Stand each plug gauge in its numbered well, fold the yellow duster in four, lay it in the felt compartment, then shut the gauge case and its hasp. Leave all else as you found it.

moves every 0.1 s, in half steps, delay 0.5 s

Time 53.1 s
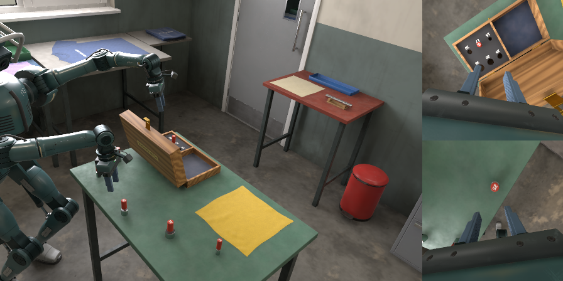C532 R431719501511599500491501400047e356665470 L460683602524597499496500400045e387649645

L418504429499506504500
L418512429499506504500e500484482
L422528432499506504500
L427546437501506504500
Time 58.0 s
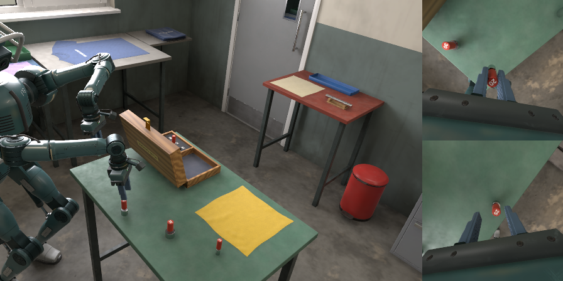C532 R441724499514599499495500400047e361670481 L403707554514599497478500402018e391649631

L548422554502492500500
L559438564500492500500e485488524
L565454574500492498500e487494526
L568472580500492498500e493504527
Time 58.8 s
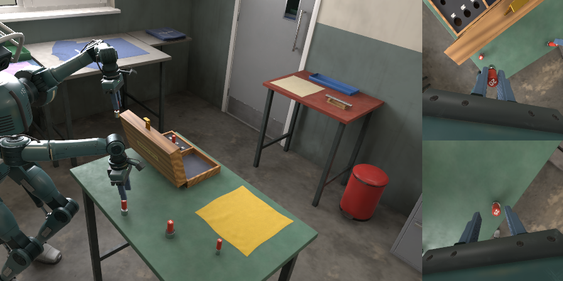C532 R441724499514599499495500400047e361670481 L421671575513599498490499401018e383638641

L570520581500492500500
L566536578500492500500
L562552571500492498500
L554570559500492498500
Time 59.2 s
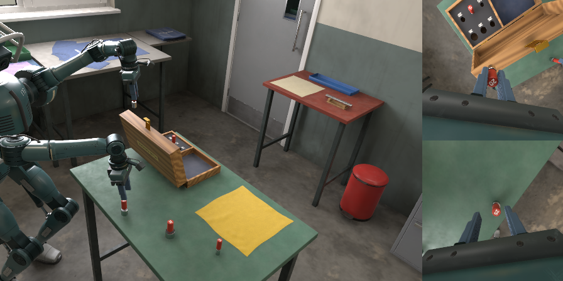C532 R441724499514599499495500400047e361670481 L436668592514599499495500400018e382639646

L545582552500492500500
L538592544500492500500
L535594541500492498500e506534513
L533596539500494498500
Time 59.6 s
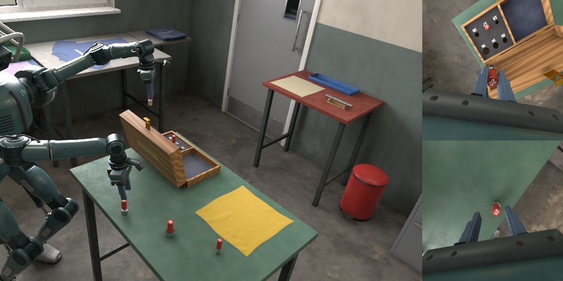C532 R441724499514599499495500400047e361670481 L450674609513599500501500400018e383644648

L532594537500494500500
L527594530500494500500
L520586522
L509578514500498500500
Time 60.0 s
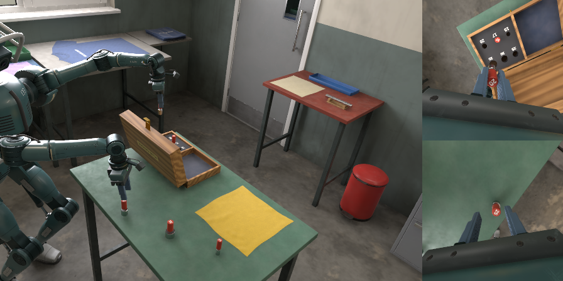C532 R441724499514599499495500400047e361670481 L460692620514599501507500400018e385652651

L505568507500498500500
L502552500
L500534498
L498516500
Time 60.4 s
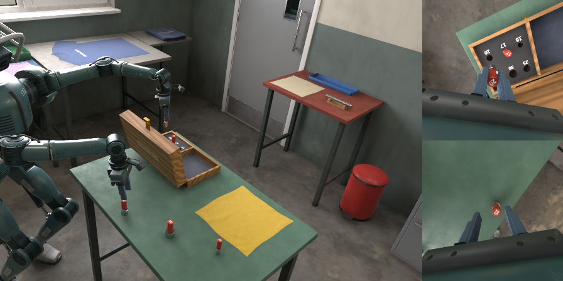C532 R441724499514599499495500400047e361670481 L466712627514599501511500401018e387660652

L498506500
L500500500
hold
L500500500500500498500
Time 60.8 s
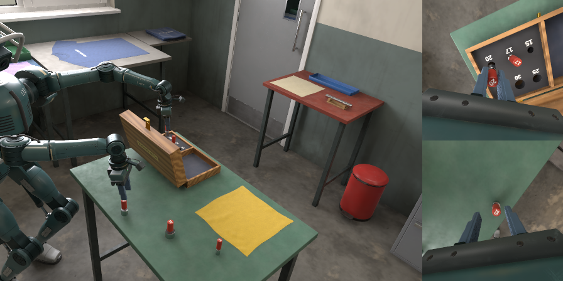C532 R441724499514599499495500400047e361670481 L467725628514599501512500401018e388667652

L496508499503500484500
L494514499503500472500
L494514499502500478500
L496510499
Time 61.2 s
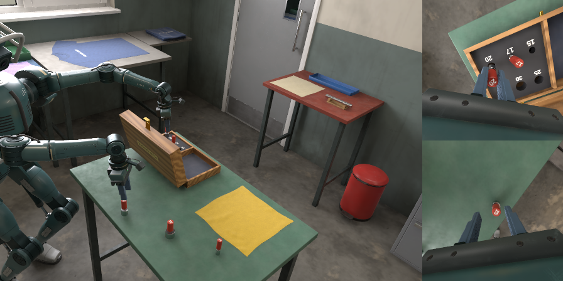C532 R441724499514599499495500400047e361670481 L467727628514599501512500401018e388668652

L496506499
L496506499500500502500
L502506500498500512500
L508508502498500522500
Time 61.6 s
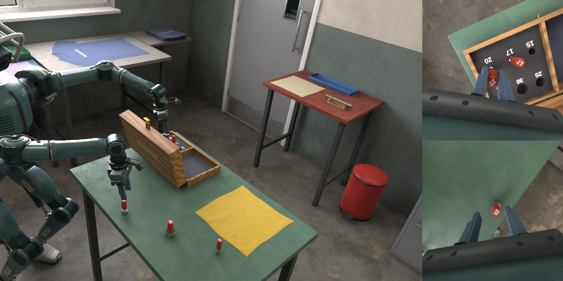C532 R441724499514599499495500400047e361670481 L466729628526596503512500401018e385668658

hold
L502502500499500506500
hold
hold
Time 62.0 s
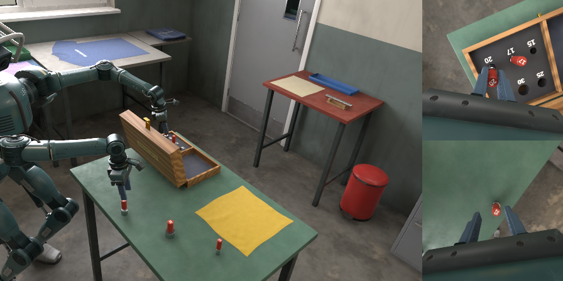C532 R441724499514599499495500400047e361670481 L466731628527596503512500401018e384668660

L500508500
L502516500501500504500
L502520500
L502518500499500504516
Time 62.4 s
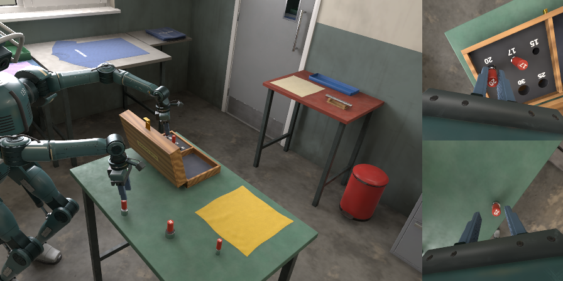C532 R441724499514599499495500400047e361670481 L467732628517599502512500401018e387669654

L502510500
hold
hold
L500498500
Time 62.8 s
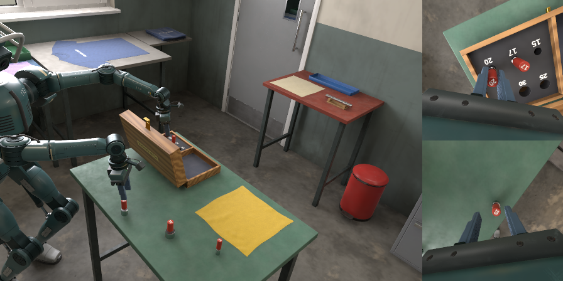C532 R441724499514599499495500400047e361670481 L467734628515599502512500401018e388670653

L500488500
L500474500
L500452500
L496436501
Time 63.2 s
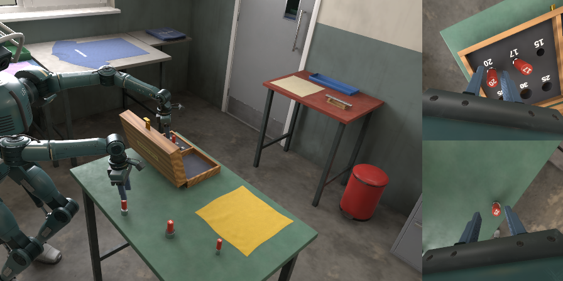C532 R441724499514599499495500400047e361670481 L467736628514599501512500401034e389672652

L482440507500498500500e486466520
L466458516502496500505
L442480525502494498500
L420494533501492496508
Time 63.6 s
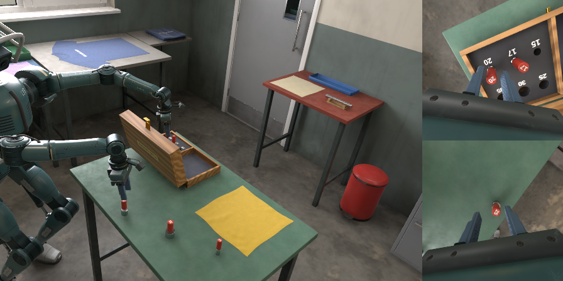C532 R441724499514599499495500400047e361670481 L467732628514599502512500401034e389670652

R500500500 L405500538501488494500
L401500538501488496500
L397500529503488496500
L395502516503488496500
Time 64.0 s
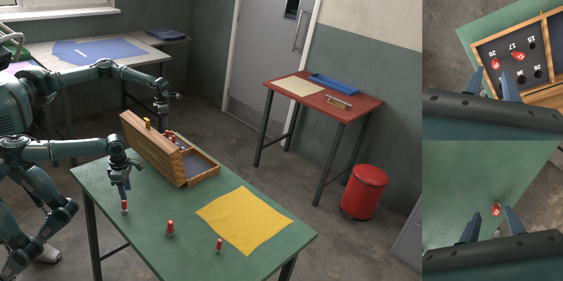C532 R441724499514599499495500400047e361670481 L462721630515599503514501401039e386664656

L394502498503486494500
L398500480501486494503
L404498459501486496500
L411500444503488496500
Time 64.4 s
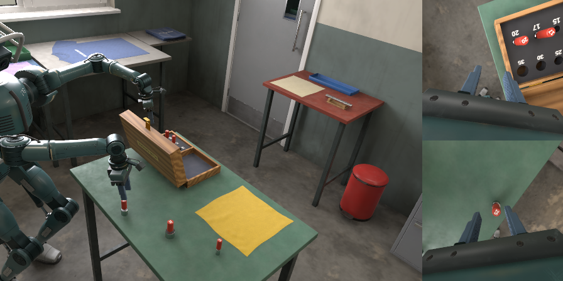C532 R441724499514599499495500400047e361670481 L445721637518598505521501402043e371665674

L417500435503488496500e505488497
L420500429503488496500
L422500428503488496500
L425502424501488496500
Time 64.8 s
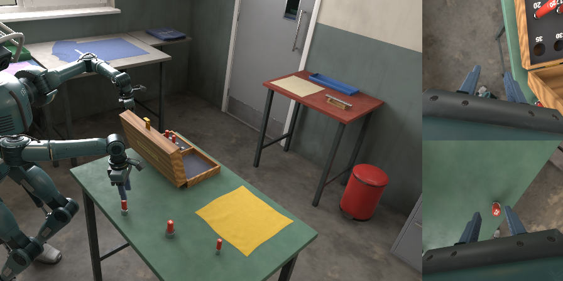C532 R441724499514599499495500400047e361670481 L421721636522597508531501405046e357670685

L440500421501486496500
L461500417503486494500
L498500414503486494500
L533500417501486494500e576466405
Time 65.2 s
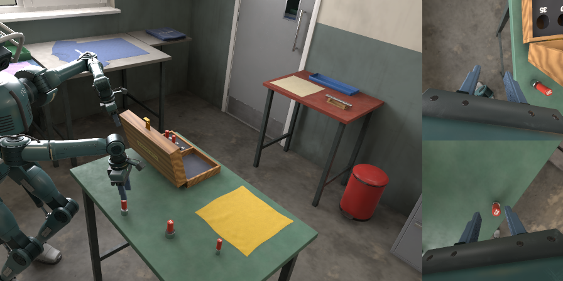C532 R441724499514599499495500400047e361670481 L403721622525596513540502408046e357668685

L561500426501486496500e559476416
L578500436501488496500e546486421
L582504445501490494500e536492430
L574508453501492494500
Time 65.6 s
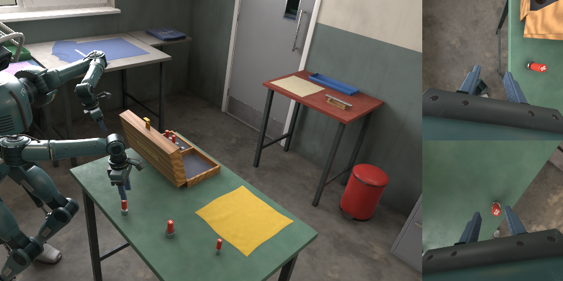C532 R441724499514599499495500400047e361670481 L392721608527595516547502412046e371662674

L552512472501494496500
L531516490
L515510499
hold
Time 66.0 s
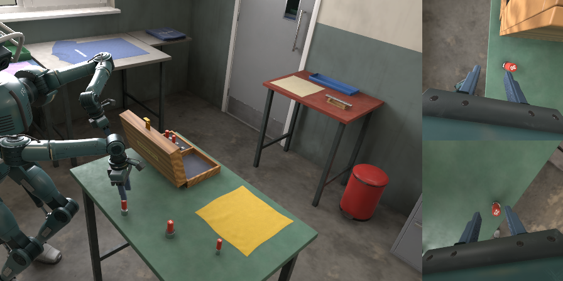C532 R441724499514599499495500400047e361670481 L405721590529593521557501418046e385657655

hold
hold
R498508498 L502508502
R497518495 L504518503
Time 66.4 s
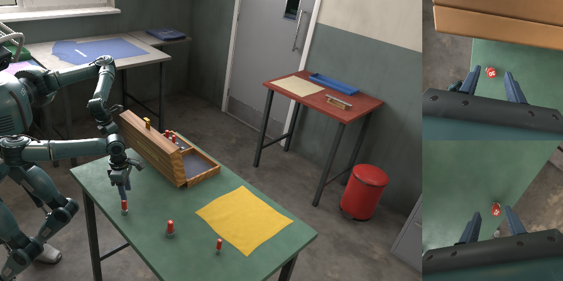C532 R441724499514599499495500400047e361670481 L415724585530593523560501420046e389657646

R495534493 L505532505
R495544493 L506542503
R497548495 L504546503
R498544498 L500544500
R498536500 L500534500
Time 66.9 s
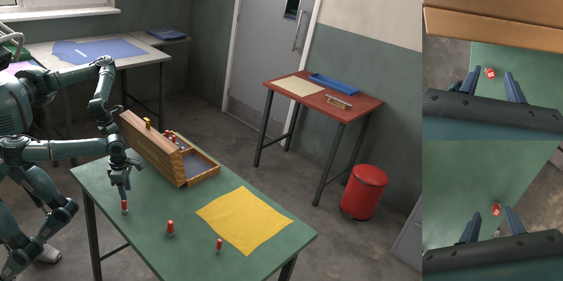C532 R441724499514599499495500400047e361670480 L415724585530593523560500420046e389658646

R500524500 L500524500
R500512500
L500504500
hold
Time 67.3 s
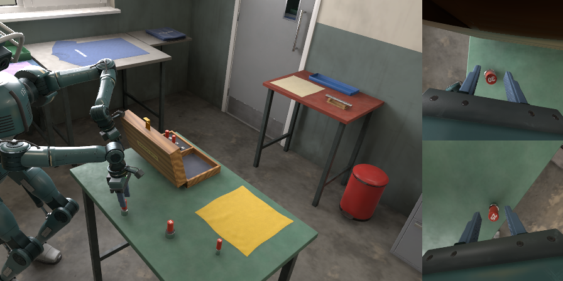C532 R440732497514599499495500400047e361674479 L416731586530593523560500420046e390662646

R500500500500500500463 L500500500500500500463
hold
hold
hold
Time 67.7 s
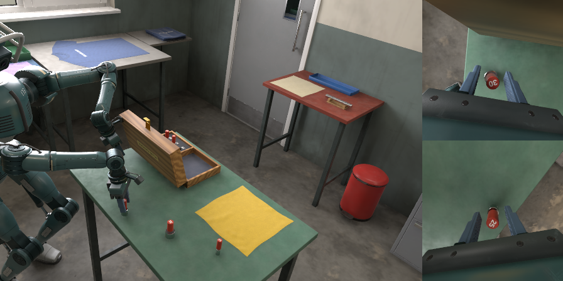C532 R440739497514599499495500400047e361677479 L416738586530593523560500420046e391664645

hold
hold
hold
hold
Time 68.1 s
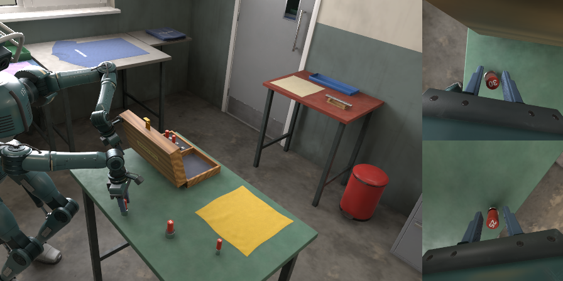C532 R440739497514599499495500400035e361677479 L416738586530593523560500420032e391664645

R500492500 L500494500
R500480500 L500482500
R500456500 L498458498
R500430500 L493432495
R497410506 L486412489
